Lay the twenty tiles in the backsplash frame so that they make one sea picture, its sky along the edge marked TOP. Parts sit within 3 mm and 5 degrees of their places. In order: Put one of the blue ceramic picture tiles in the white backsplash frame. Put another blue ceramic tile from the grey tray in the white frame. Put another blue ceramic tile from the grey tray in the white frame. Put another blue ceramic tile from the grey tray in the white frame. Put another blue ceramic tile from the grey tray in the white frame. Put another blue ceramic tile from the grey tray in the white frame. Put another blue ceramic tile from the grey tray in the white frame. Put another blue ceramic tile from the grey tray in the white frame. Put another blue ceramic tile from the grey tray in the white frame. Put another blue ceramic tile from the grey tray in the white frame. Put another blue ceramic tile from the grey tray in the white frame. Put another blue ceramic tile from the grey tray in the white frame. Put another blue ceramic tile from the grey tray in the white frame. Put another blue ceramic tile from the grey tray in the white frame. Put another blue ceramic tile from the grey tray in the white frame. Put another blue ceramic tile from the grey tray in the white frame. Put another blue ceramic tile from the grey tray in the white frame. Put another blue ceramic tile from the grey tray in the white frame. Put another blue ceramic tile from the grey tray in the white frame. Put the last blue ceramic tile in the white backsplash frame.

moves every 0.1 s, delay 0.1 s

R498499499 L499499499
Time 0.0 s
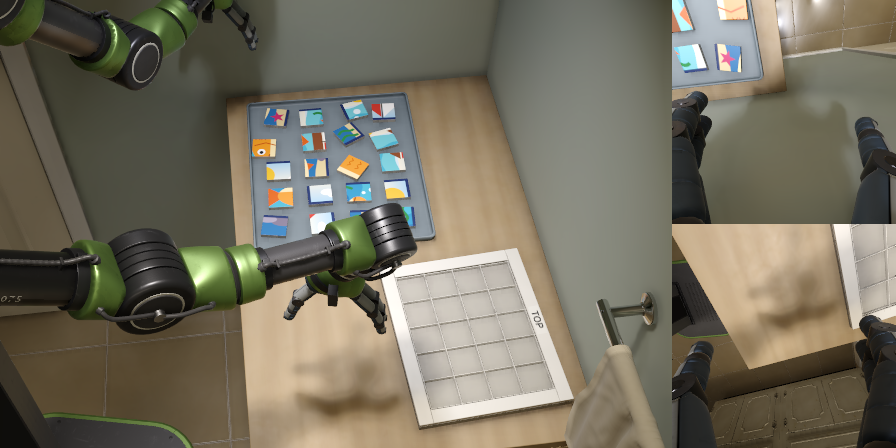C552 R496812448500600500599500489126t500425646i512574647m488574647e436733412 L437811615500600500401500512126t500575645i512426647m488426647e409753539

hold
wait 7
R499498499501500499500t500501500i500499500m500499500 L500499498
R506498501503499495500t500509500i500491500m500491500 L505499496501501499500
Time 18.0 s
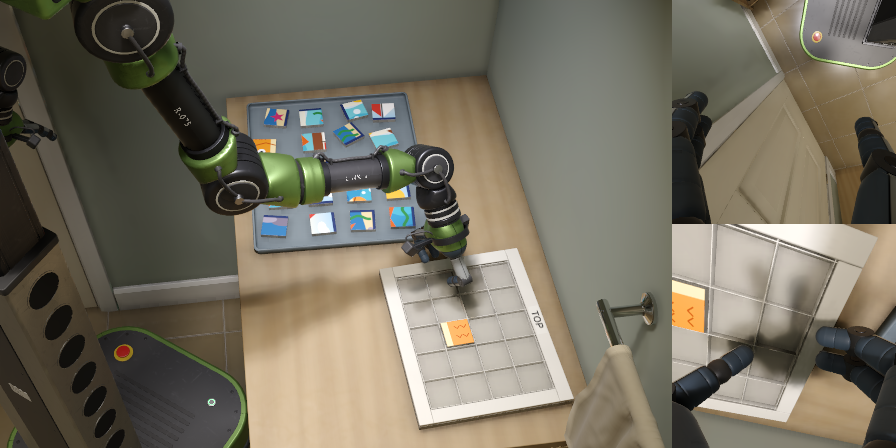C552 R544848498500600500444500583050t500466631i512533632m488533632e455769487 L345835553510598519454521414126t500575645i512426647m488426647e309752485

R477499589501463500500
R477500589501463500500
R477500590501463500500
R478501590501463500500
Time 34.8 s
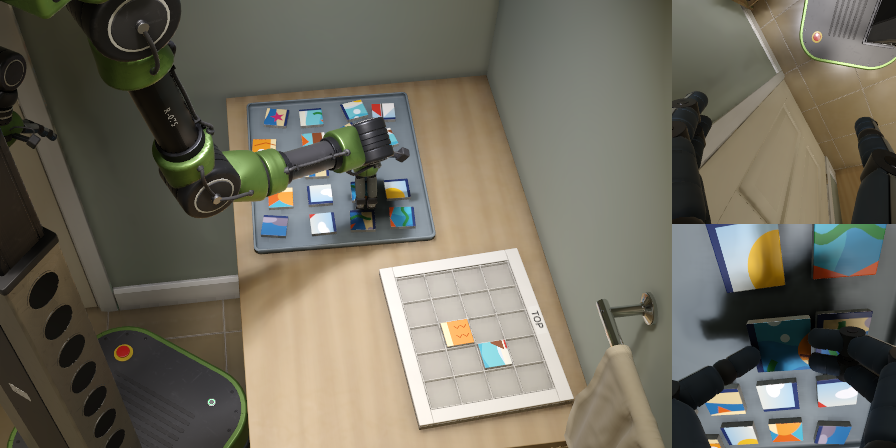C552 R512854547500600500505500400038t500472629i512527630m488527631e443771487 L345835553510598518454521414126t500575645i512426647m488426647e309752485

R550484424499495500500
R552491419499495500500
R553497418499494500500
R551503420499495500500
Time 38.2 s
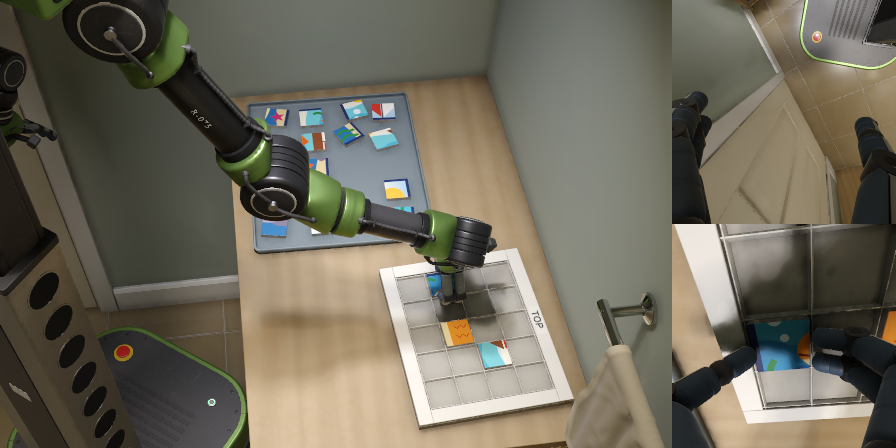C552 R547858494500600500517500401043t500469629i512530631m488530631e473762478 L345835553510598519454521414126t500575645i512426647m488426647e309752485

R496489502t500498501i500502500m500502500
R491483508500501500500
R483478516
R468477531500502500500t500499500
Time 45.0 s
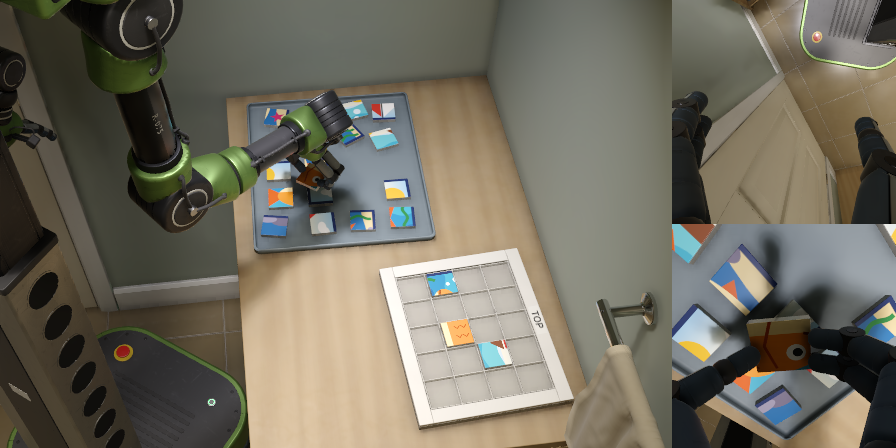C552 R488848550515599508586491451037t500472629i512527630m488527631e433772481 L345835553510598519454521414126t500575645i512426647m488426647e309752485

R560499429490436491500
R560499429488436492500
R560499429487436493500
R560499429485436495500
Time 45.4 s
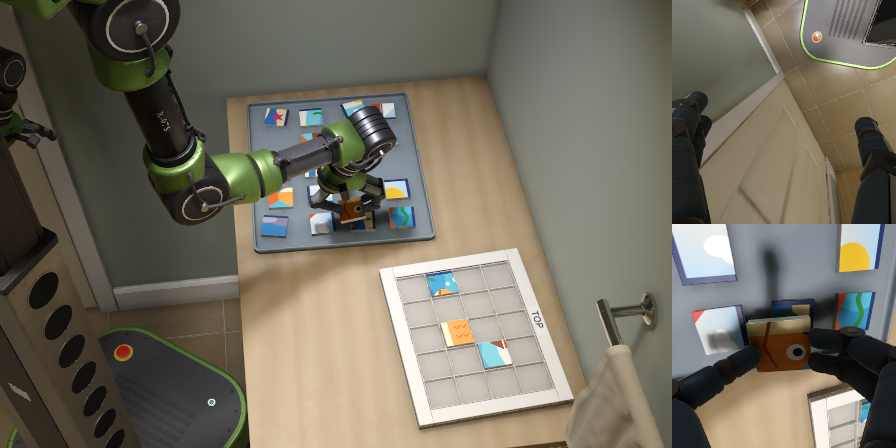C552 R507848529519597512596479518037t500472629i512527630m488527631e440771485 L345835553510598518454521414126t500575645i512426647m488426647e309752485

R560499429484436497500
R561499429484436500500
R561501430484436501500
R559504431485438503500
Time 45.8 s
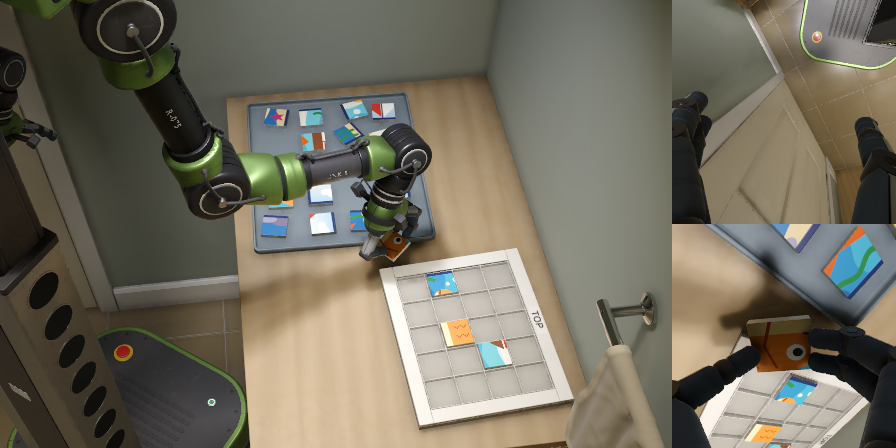C552 R525848508516598511562481576037t500472629i512527630m488527631e449770486 L345835553510598519454521414126t500575645i512426647m488426647e309752485

R556508435486441504500
R547511445489450505500
R536513458491461505500
R523511473493475504500
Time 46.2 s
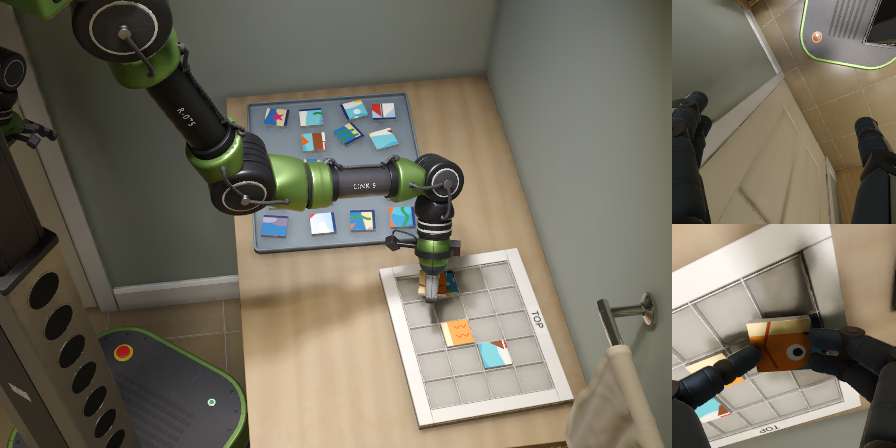C552 R542851488506600506505494600037t500472629i512527630m488527631e460767485 L345835553510598519454521414126t500575645i512426647m488426647e309752485

R513507486495486503500
R506503494
hold
hold
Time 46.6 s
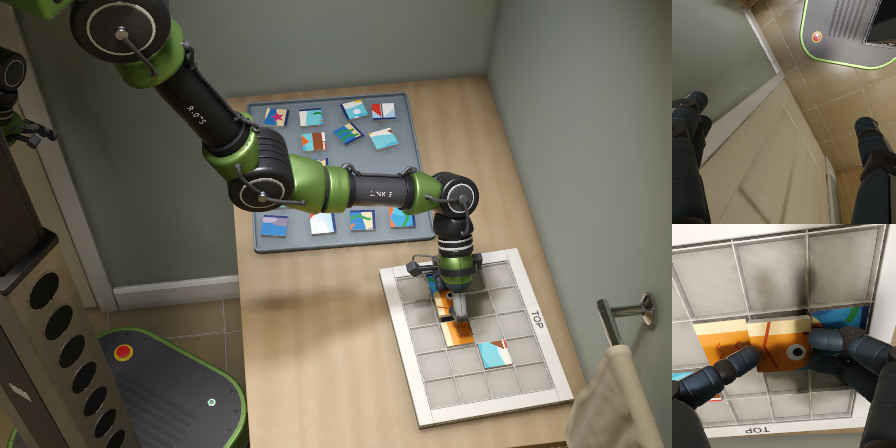C552 R548854481500600501484499599037t500472629i512527630m488527631e467765485 L345835553510598519454521414126t500575645i512426647m488426647e309752485

hold
hold
R499503501
R499506502
R499508502
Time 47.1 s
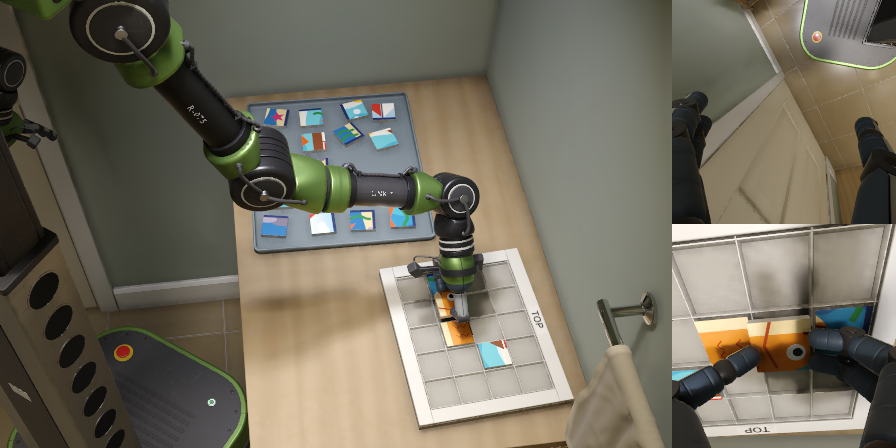C552 R548854481500600500483500599037t500472629i512527630m488527631e467764485 L345835553510598519454521414126t500575645i512426647m488426647e309752485

R499508501
R499507501
R499506500t500505498i500496499m500497499
Rt500502500i500499500m500499500
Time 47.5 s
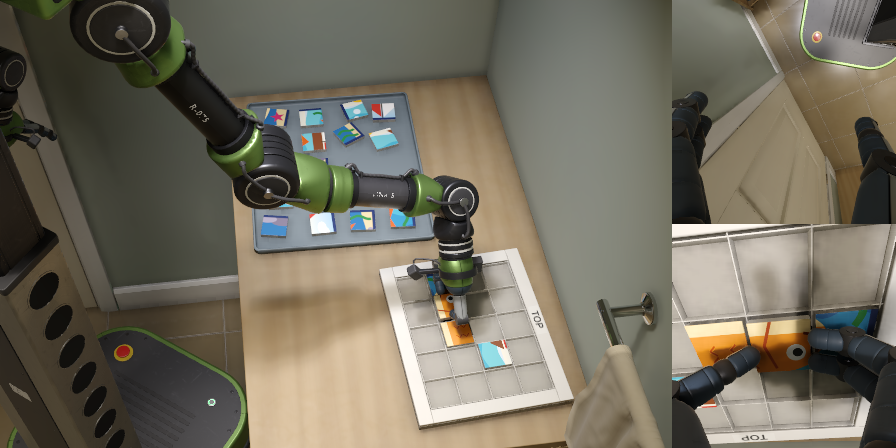C552 R548857481500600500483500599037t500472629i512527630m488527631e469764486 L345835553510598519454521414126t500575645i512426647m488426647e309752485

Rt500499500i500501500m500501500
Rt500497500i500502500m500502500
Ri500503500m500503500
hold
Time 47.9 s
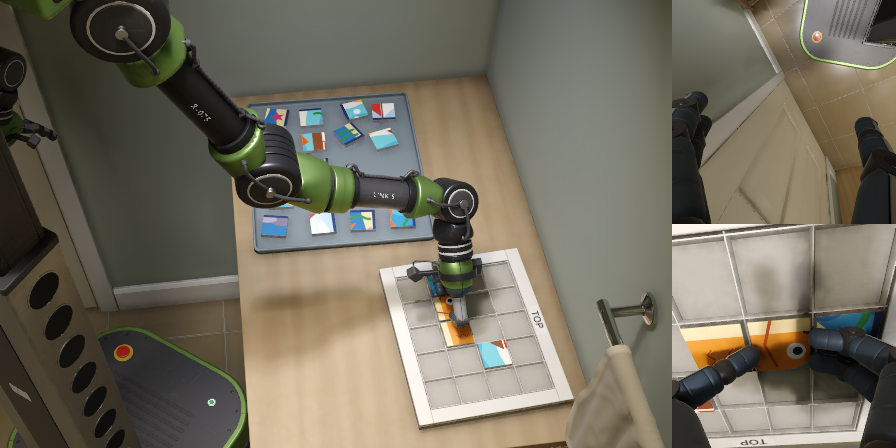C552 R548858481500600500483500599039t500471629i512528631m488528631e469763486 L345835553510598519454521414126t500575645i512426647m488426647e309752485

hold
Rt500499500
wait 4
R498499500
hold
hold
hold
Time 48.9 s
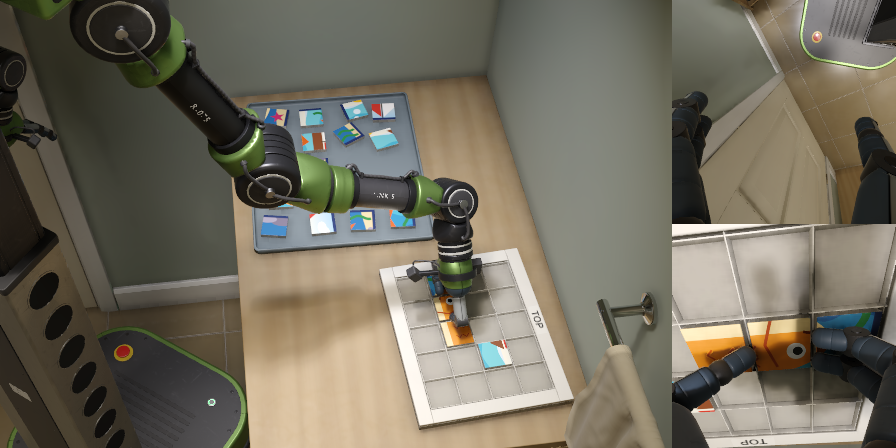C552 R548858481500600500483500599044t500469629i512530631m488530631e469764486 L345835553510598519454521414126t500575645i512426647m488426647e309752485

R499494501501500499500
R497489502t500497502i500504502m500504502
R491482507502504497500
R481479513503510496500
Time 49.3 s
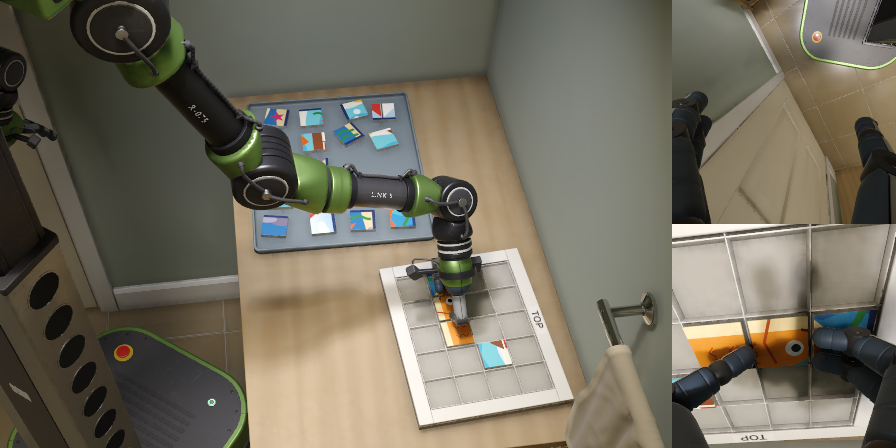C552 R548856482501600501483500599047t500467630i512532632m488532632e468764486 L345835553510598519454521414126t500575645i512426647m488426647e309752485

R467477525505519495500m500501500
R452479536507527495500
R441484546508534495500
R434490552510538495500
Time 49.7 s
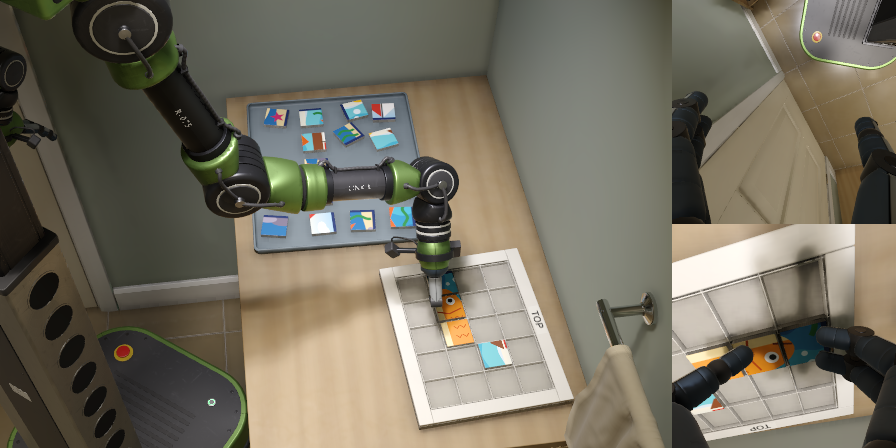C552 R538850490507600505503495600050t500466631i512534633m488533633e456768485 L345835553510598519454521414126t500575645i512426647m488426647e309752485

R431495555511541496500
R429498555511542497500
R429499556511542499500
R428499555511541501500
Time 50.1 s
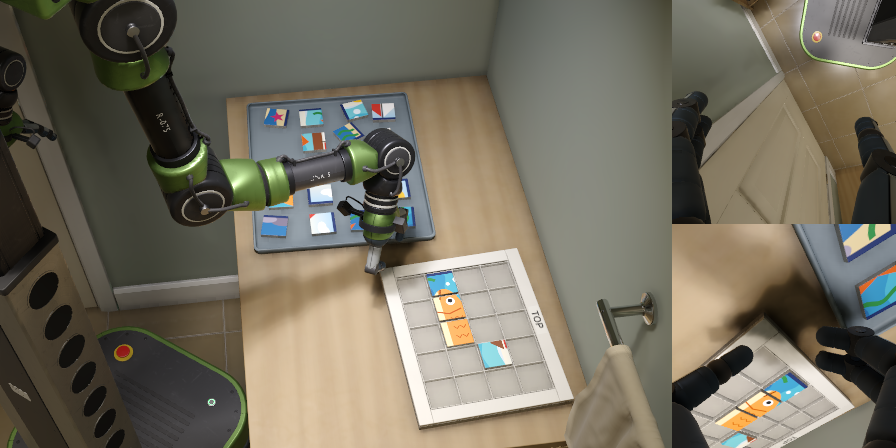C552 R518848507517598511544483588050t500466631i512534633m488533632e441771484 L345835553510598519454521414126t500575645i512426647m488426647e309752485

R429500556510541504500
R429500556509541506500
R429501556506541509500
R430503556504541512500
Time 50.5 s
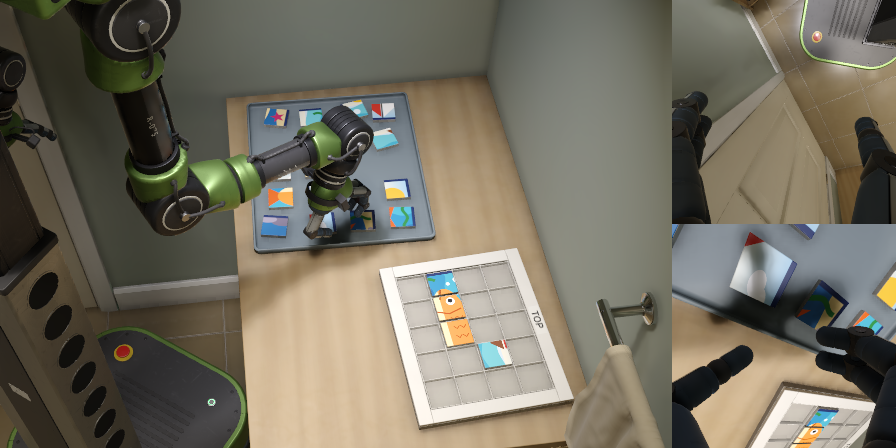C552 R497848525520597513577476559050t500466631i512534633m488533632e431772480 L345835553510598519454521414126t500575645i512426647m488426647e309752485

R432508555501539514500
R437512552498537515500
R448515543496531514500
R461516532495524513500
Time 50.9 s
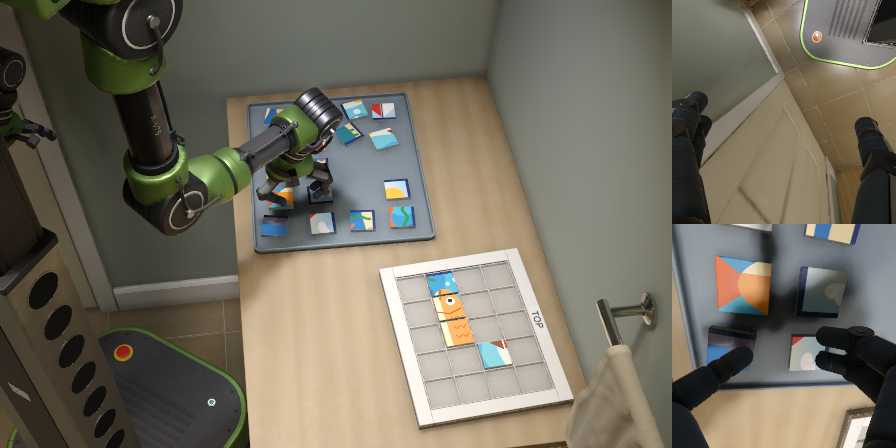C552 R476850542512599506597487523050t500466631i512534633m488533632e431772480 L345835553510598519454521414126t500575645i512426647m488426647e309752485

R476513520496515511500
R487509511497508508500
R495505505
hold
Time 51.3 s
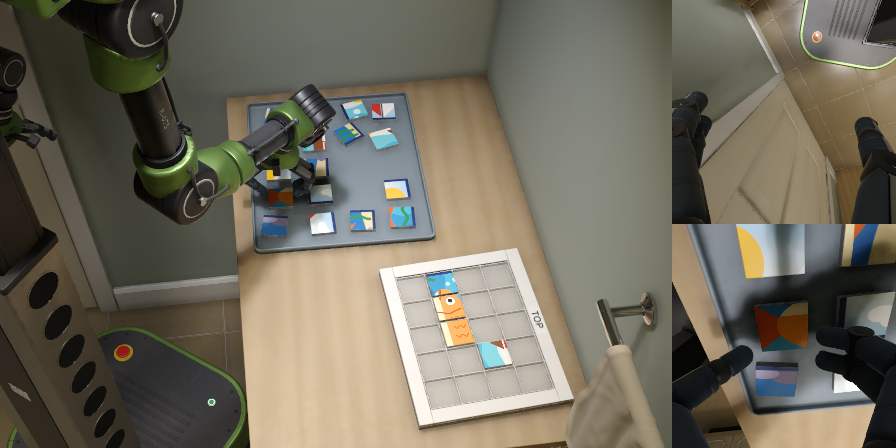C552 R468854548502600500600498506050t500466631i512534633m488533632e434772484 L345835553510598518454521414126t500575645i512426647m488426647e309752485

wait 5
R500500500
hold
R500501500
hold
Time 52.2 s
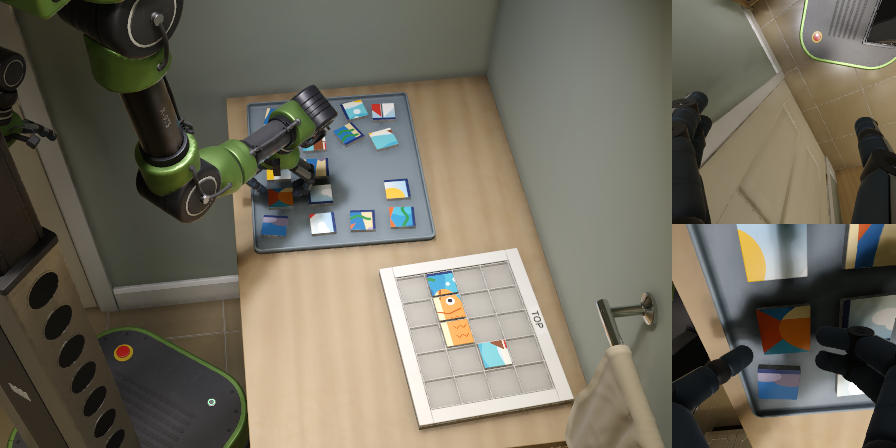C552 R468854549500600500600500506050t500466631i512534633m488533632e435772485 L345835553510598518454521414126t500575645i512426647m488426647e309752485

hold
hold
R502502501
R503504502500501501500
R503507502
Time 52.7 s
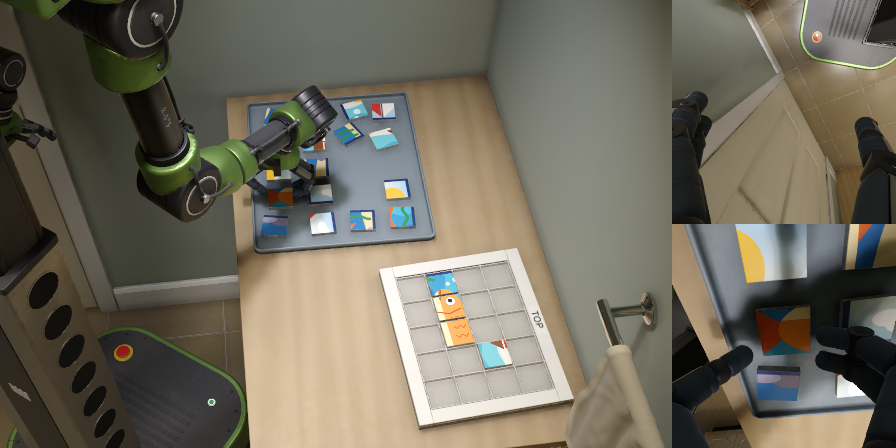C552 R468855549500600500600500506050t500466631i512534633m488533632e435772485 L345835553510598519454521414126t500575645i512426647m488426647e309752485

R502510501
R501512500500500500500
R500512500
R500510500
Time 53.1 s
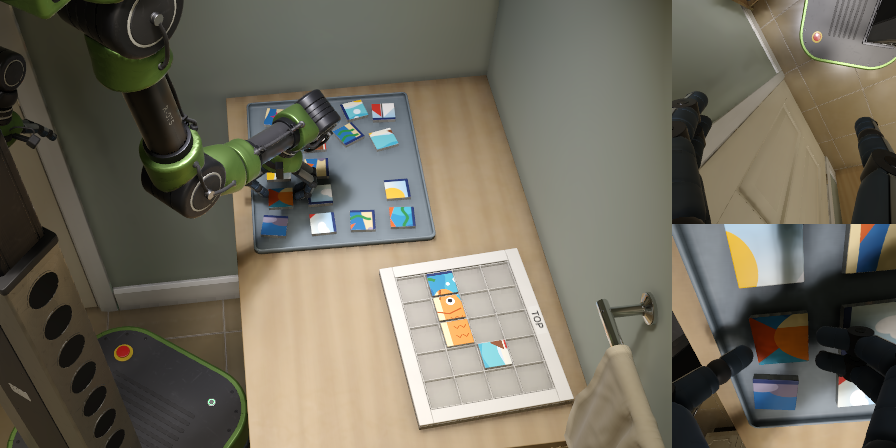C552 R469858549499600500600501505050t500466631i512534633m488533632e437771487 L345835553510598518454521414126t500575645i512426647m488426647e309752485

R499507500
hold
hold
hold
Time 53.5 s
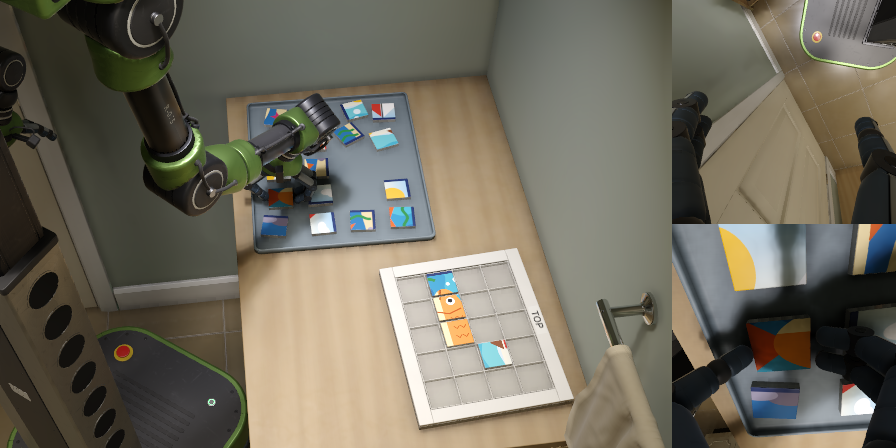C552 R469860549500600500600500505050t500466631i512534633m488533632e437771488 L345835553510598518454521414126t500575645i512426647m488426647e309752485

R500500500t500504498i500496498m500496498
Rt500512498i500488498m500488498
hold
Rt500502499i500498499m500498499
Rt500501498i500499498m500499498
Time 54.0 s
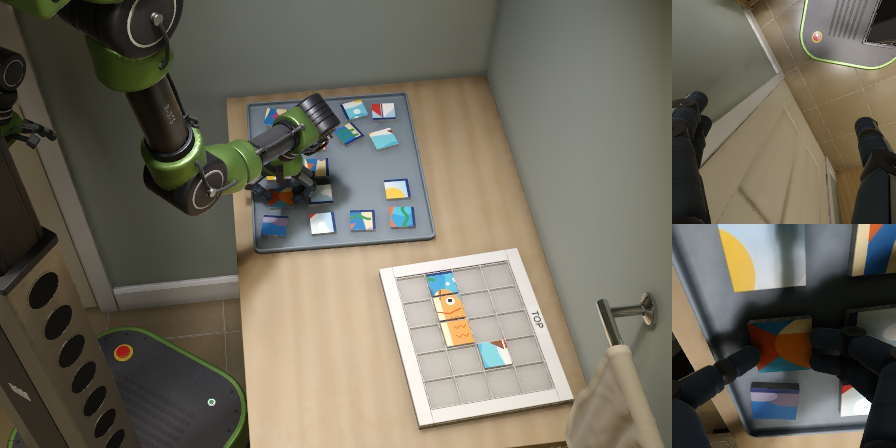C552 R469860550500600500600500505037t500473630i512527632m488527631e438771488 L345835553510598519454521414126t500575645i512426647m488426647e309752485

Rt500502498m500498498
Rt500506498i500495499m500495499
Ri500495499
Rm500494499
hold
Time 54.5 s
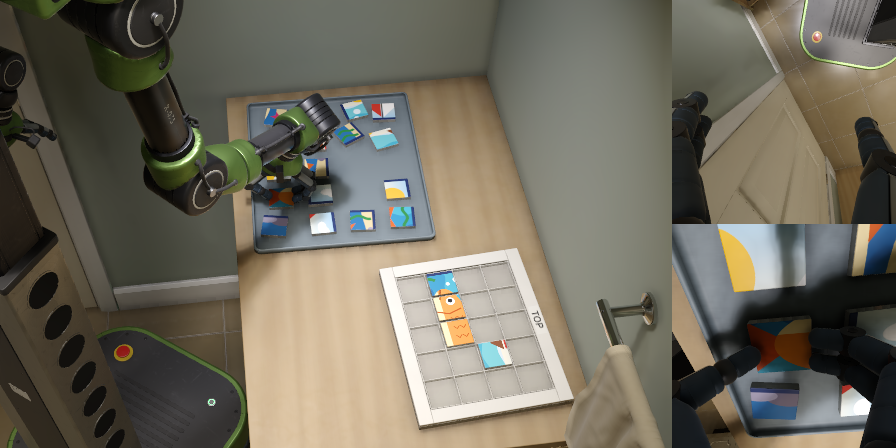C552 R469860549500600500600500505037t500473629i512527631m488527631e438771488 L345835553510598519454521414126t500575645i512426647m488426647e309752485

hold
R500495499501500499500
R501489497502499497500
R506481491503496494500
R514476481504491492500
R527473466505484490500
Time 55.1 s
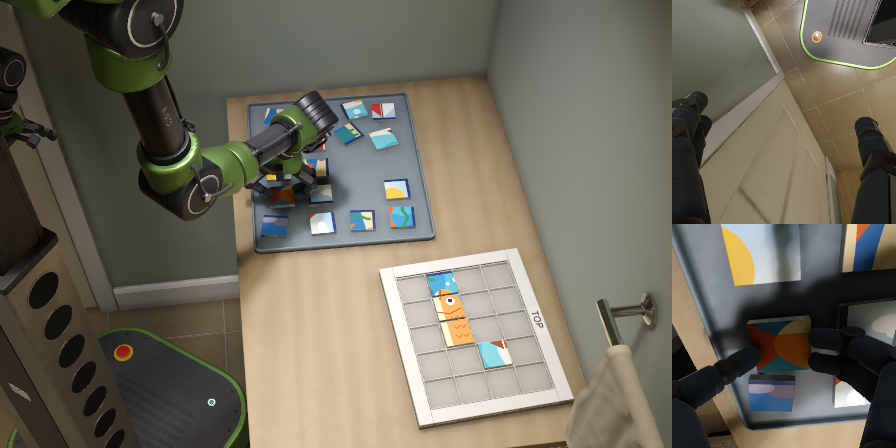C552 R470857548503600502600497508037t500472629i512527631m488527631e436772486 L345835553510598518454521414126t500575645i512426647m488426647e309752485

R541474452505477488500
R551478440503471487500
R557485433501467487500
R560491429498465488500
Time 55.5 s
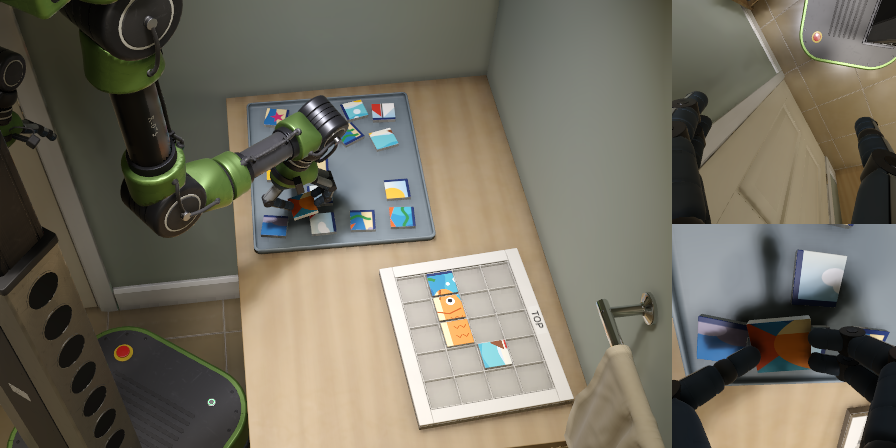C552 R481850537513599509595485526037t500472629i512527631m488527631e430772479 L344835553510598518454521414126t500575645i512426647m488426647e309752485

R562495427495464490500
R563498426493464493500
R564499426491464495500
R564499426490464498500
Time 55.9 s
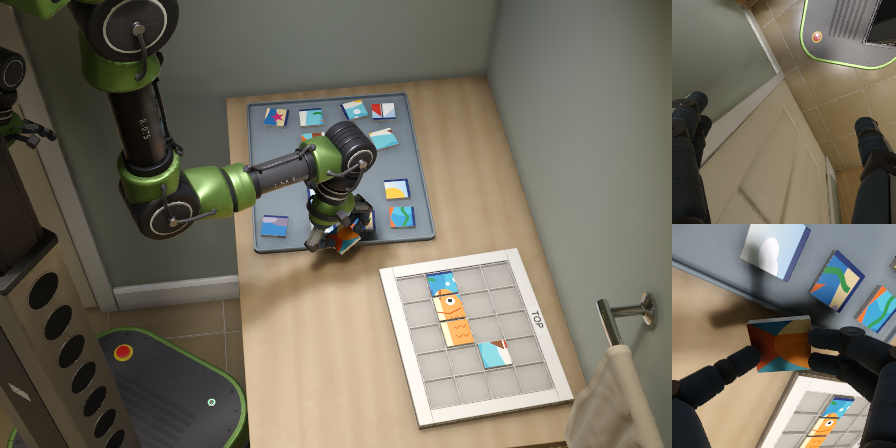C552 R502848512519597514574476563037t500472629i512527631m488527631e428772478 L345835553510598519454521414126t500575645i512426647m488426647e309752485

R564499426489463499500
R564499426488463501500
R564499426488463502500
R565500427488463504500
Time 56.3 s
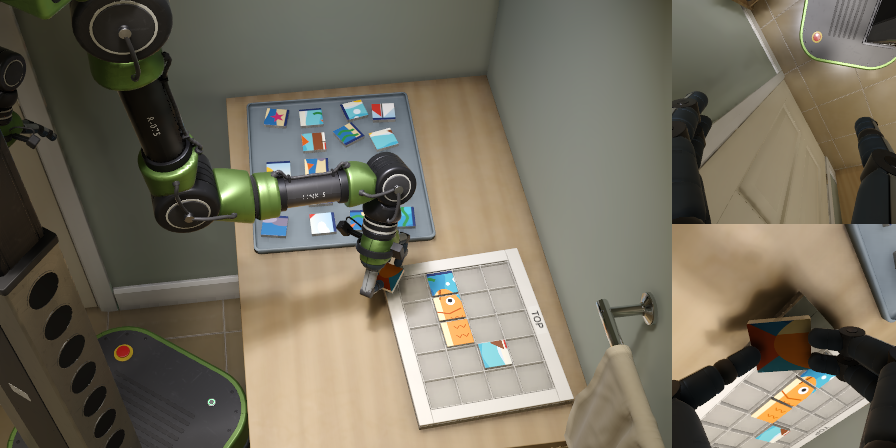C552 R522848490515598511543483589037t500472629i512527631m488527631e437772481 L345835553510598519454521414126t500575645i512426647m488426647e309752485

R565501427489463505500
R563505429490464505500
R559508433491466505500
R548512445493472505500
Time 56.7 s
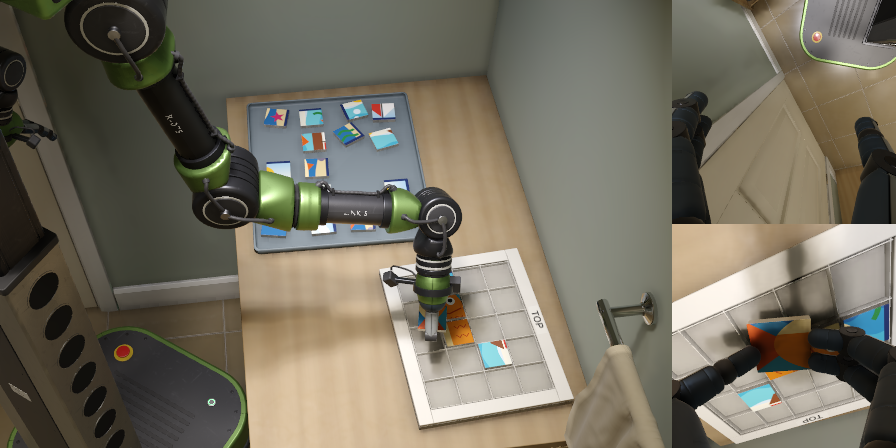C552 R541849468506600506507494600037t500472629i512527631m488527631e454769480 L345835553510598519454521414126t500575645i512426647m488426647e309752485

R536513459494479504500
R522510475496487503500
R512507487497492502500
hold
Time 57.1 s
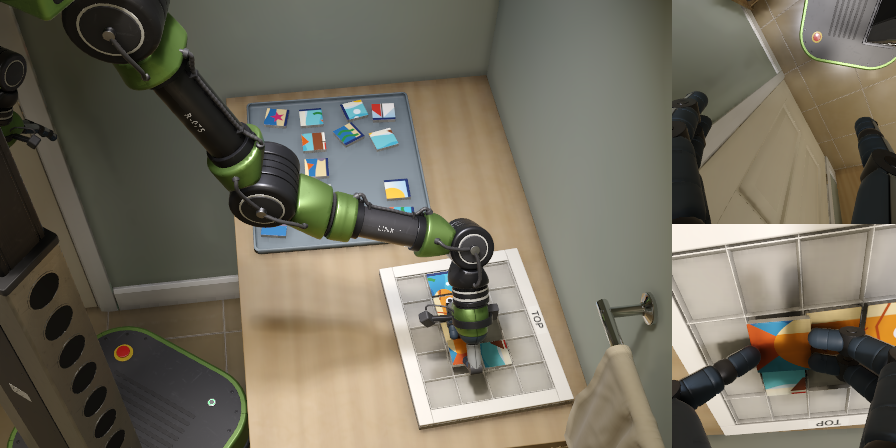C552 R552853455501600501485499599037t500472629i512527631m488527631e469764477 L345835553510598519454521414126t500575645i512426647m488426647e309752485

hold
hold
hold
hold
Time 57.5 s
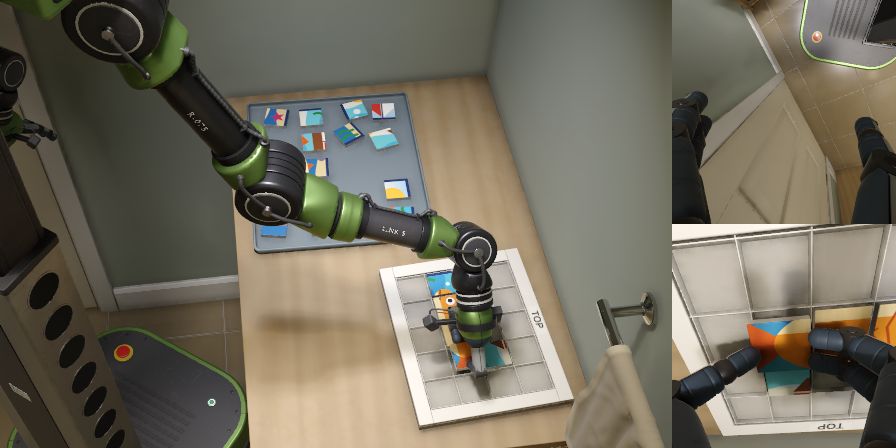C552 R553854454500600500482500598037t500472629i512527631m488527631e472762476 L345835553510598519454521414126t500575645i512426647m488426647e309752485

R499502501
R498505502500501500500
R498508502
R498508501
R499507500
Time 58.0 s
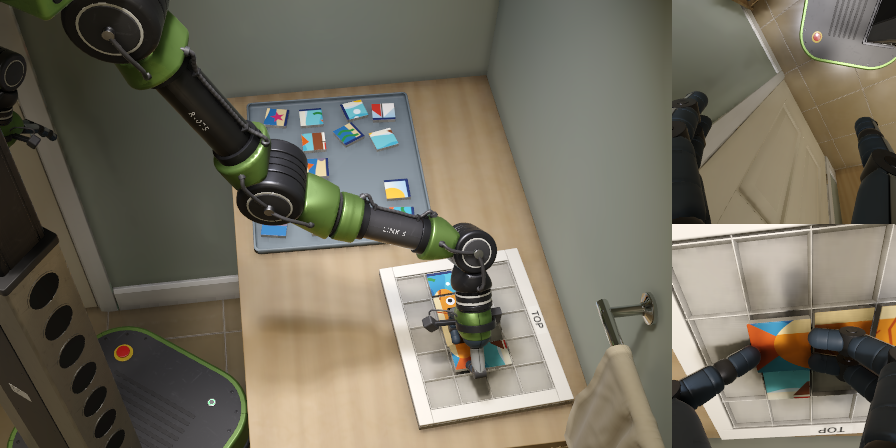C552 R553855454500600500483500599037t500472629i512527631m488527631e472762477 L345835553510598519454521414126t500575645i512426647m488426647e309752485

R499505500t500505498i500497499m500496498
R499503500t500502500i500499500m500499500
Rt500499500i500501500m500501500
Rt500497500i500502500m500502500
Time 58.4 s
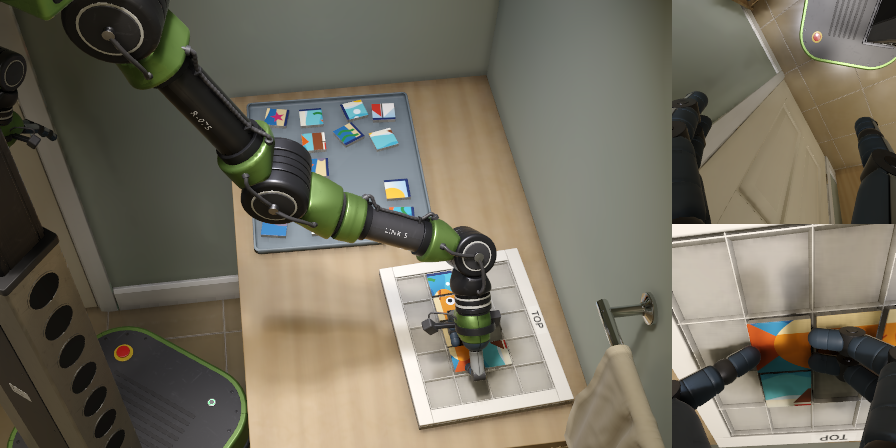C552 R553858454500600500483500599037t500472629i512527631m488527631e474761476 L345835553510598519454521414126t500575645i512426647m488426647e309752485

Ri500503500m500503500
Rt500497500
hold
hold
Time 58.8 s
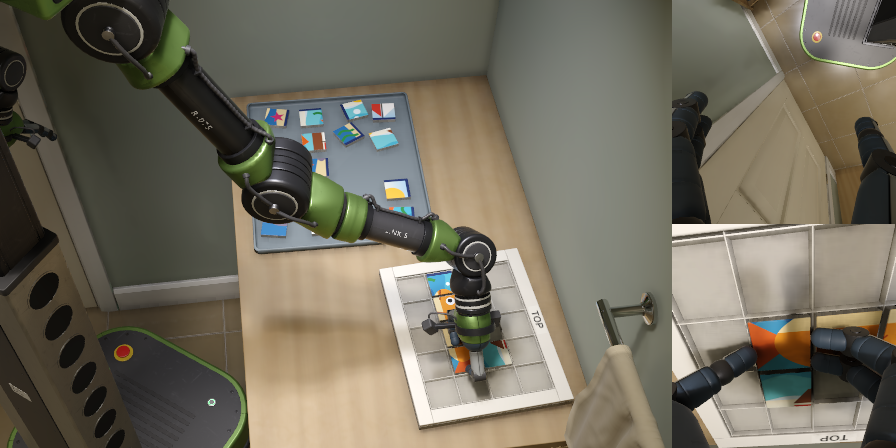C552 R553858454500600500483500599044t500469629i512530631m488530631e474761476 L345835553510598519454521414126t500575645i512426647m488426647e309752485

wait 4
R498499500
hold
hold
hold
R498494501
R498488503500499500500t500497502i500503502m500503502
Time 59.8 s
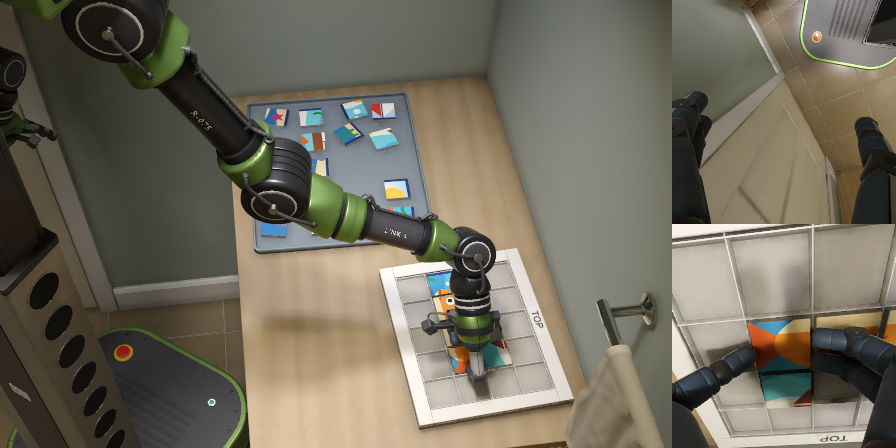C552 R553858454500600500483500599044t500469629i512530631m488530631e474761476 L345835553510598519454521414126t500575645i512426647m488426647e309752485

R495482512500494500500
R492478523500488500500m500503501
R486477544500478500500
R480479563500469500500i500501500
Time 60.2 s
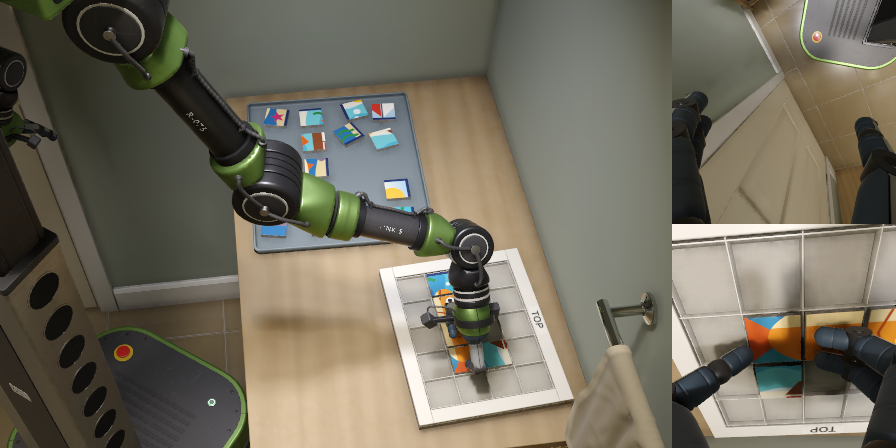C552 R552854457500600500479500598049t500466631i512532633m488532633e469764478 L345835553510598519454521414126t500575645i512426647m488426647e309752485

R475484579500461500500
R473490588500456500500
R471494592501453500500
R471498594501452500500
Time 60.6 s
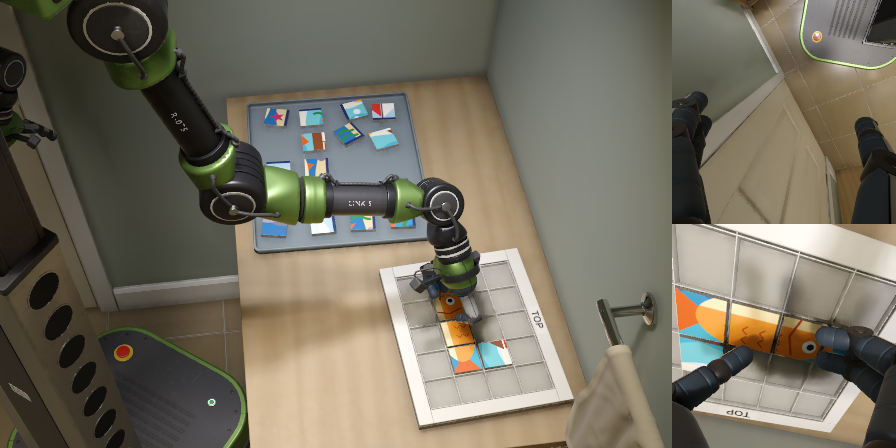C552 R546848479500600499445501583050t500466631i512533633m488533632e454769482 L345835553510598519454521414126t500575645i512426647m488426647e309752485

R471500595501451500500
R471503595501452500500
R472507592501453500500
R473512586501456500500
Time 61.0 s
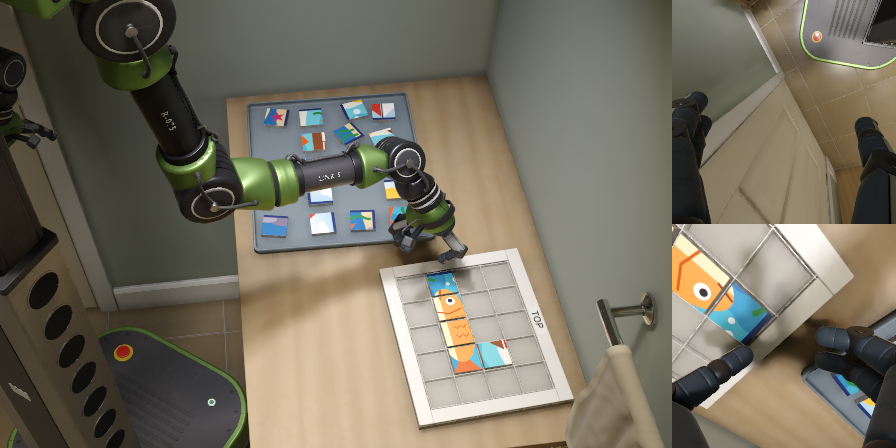C552 R537848508500600499411500545050t500466631i512533633m488533632e444771485 L345835553510598519454521414126t500575645i512426647m488426647e309752485

R477516571501464500500
R483517554502473500500
R489514533502483500500
R495509517
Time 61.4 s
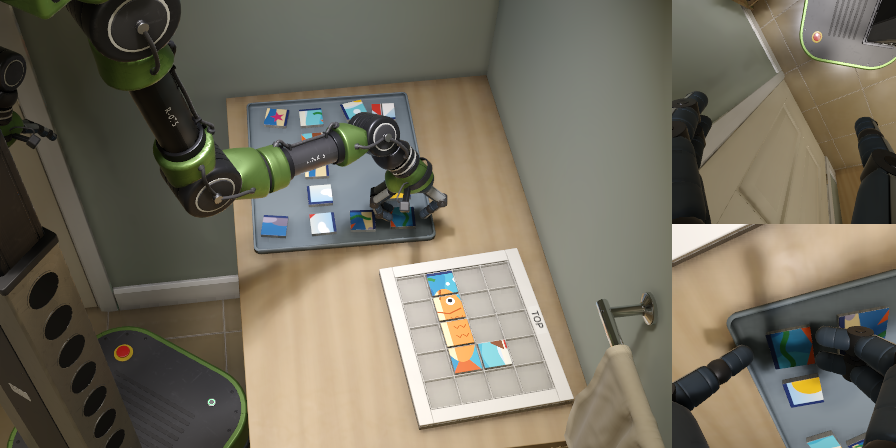C552 R530852532500600499400500505050t500466631i512533633m488533632e444771488 L345835553510598518454521414126t500575645i512426647m488426647e309752485

R498504507
hold
hold
R499500500500500500500
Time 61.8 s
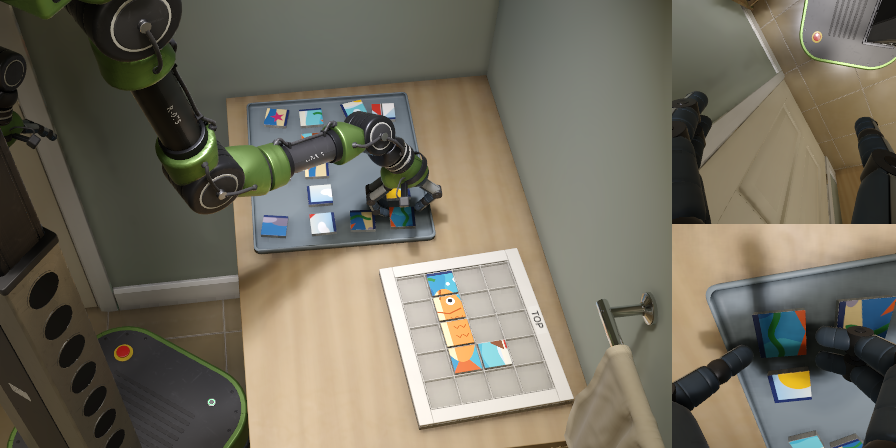C552 R529854536500600500400500497050t500466631i512533633m488533632e444770489 L345835553510598518454521414126t500575645i512426647m488426647e309752485

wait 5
R500500499
hold
hold
hold
R500505500
R500511500
R500515500
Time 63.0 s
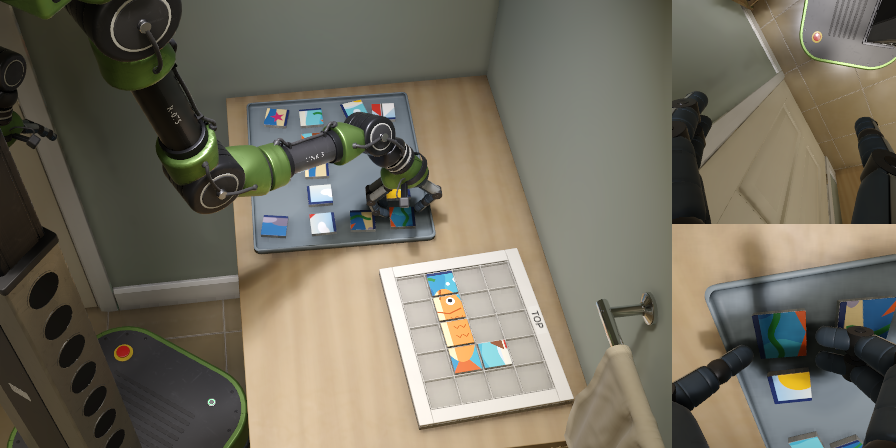C552 R529855536500600500400500497050t500466631i512533633m488533632e445770489 L345835553510598519454521414126t500575645i512426647m488426647e309752485

R500515500
R500511500
R500507500
R500504499
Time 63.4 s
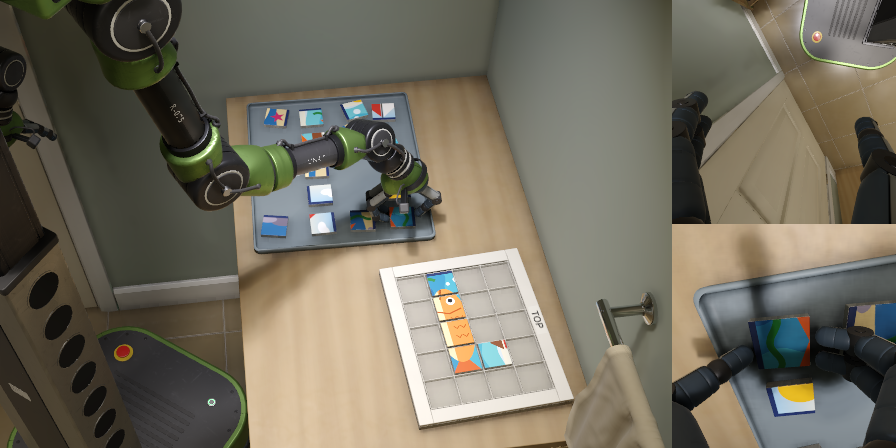C552 R529859536500600500400500497050t500466631i512533633m488533632e446770490 L345835553510598519454521414126t500575645i512426647m488426647e309752485

hold
hold
Rt500504498i500496498m500496498
Rt500512498i500488498m500488498
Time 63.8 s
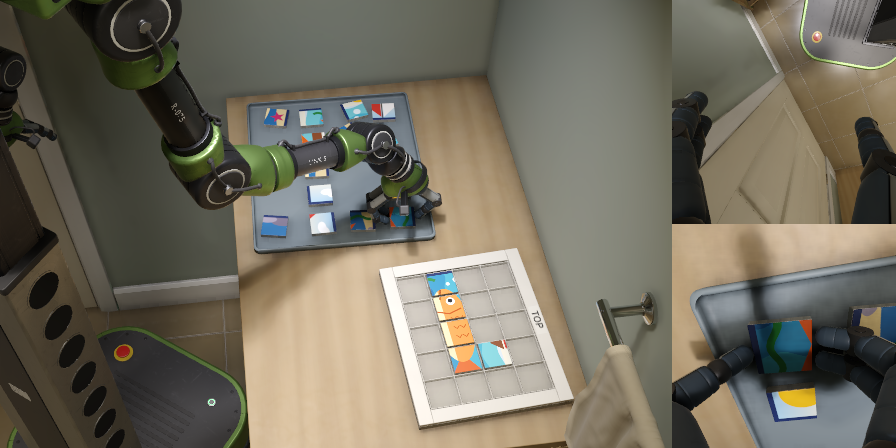C552 R530861536500600500400500497050t500466631i512533633m488533632e447770491 L345835553510598519454521414126t500575645i512426647m488426647e309752485

hold
Rt500498500i500502500m500502500
Rt500497499i500502499m500502499
Rt500499499m500502499
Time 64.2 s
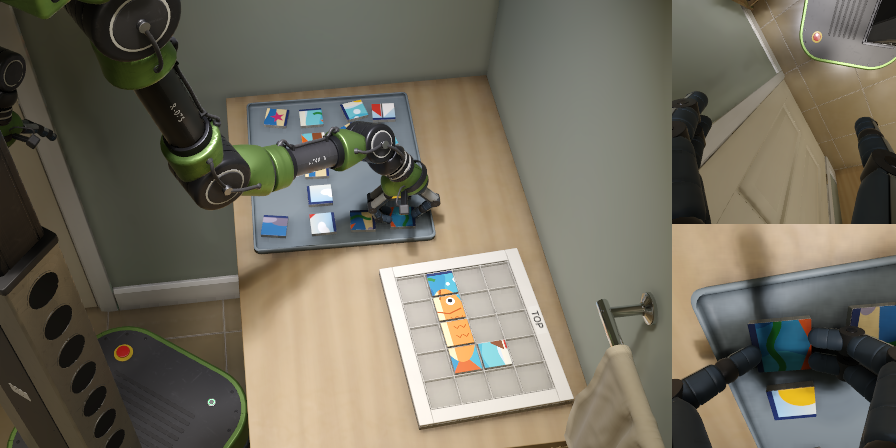C552 R529860536500600500400500497037t500473630i512527632m488527632e447770491 L345835553510598519454521414126t500575645i512426647m488426647e309752485

Rt500507498i500494498m500493498
R499500500i500493498
Rt500505499i500494499m500494499
hold
